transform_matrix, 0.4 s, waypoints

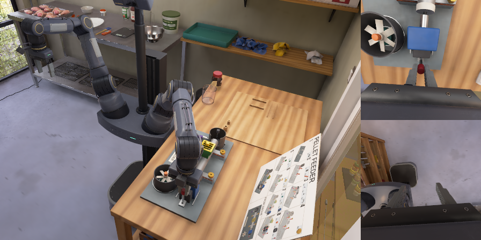R 301 -339 250, 0 0 -100, 0 -100 0, 70. L 510 521 100, -1 -1 -100, 1 100 -1, 16. Base. Camera 1072 734 910, -72 -31 -62, -44 90 5
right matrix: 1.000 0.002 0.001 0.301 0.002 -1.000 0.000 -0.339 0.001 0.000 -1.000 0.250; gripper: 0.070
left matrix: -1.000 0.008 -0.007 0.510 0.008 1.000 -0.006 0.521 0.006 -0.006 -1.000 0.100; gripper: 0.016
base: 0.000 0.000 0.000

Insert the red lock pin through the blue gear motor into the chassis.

right matrix: 1.000 0.002 0.000 0.301 0.002 -1.000 0.000 -0.339 0.000 0.000 -1.000 0.250
left matrix: -1.000 0.008 -0.016 0.510 0.008 1.000 -0.006 0.521 0.016 -0.006 -1.000 0.079; gripper: 0.000
